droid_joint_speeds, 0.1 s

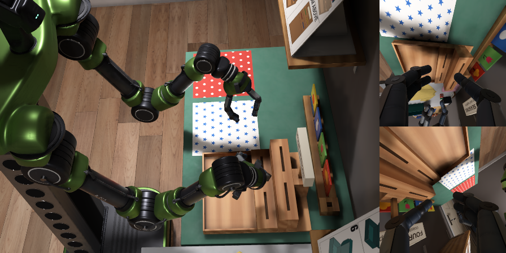R joints 2 26 113 19 -101 -125, 605 -107 211, 5 72 -70, -85 39 34, 40, tips 0 -29 145, 12 28 147, -12 28 147. L joints -6 20 123 10 -87 -157, 598 91 204, 21 -41 -89, 98 8 19, 43, tips 0 31 145, 12 -30 146, -12 -30 146. Torso joints 537. Base. Camera 537 -835 1433, -8 58 -81, 100 1 -9

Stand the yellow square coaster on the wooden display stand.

[-0.30, -0.19, 0.30, -0.29, 0.48, -1.11, 0.68, 0.000, 0.000, 0.000, 0.000, 0.000, 0.000, 0.000, 0.000, 0.000, 0.00, 0.00, 0.00, 0.00, 0.00, 0.00, 0.66, 0.000, 0.000, 0.000, 0.000, 0.000, 0.000, 0.000, 0.000, 0.000, 0.000, 0.000, 0.000, 0.00]
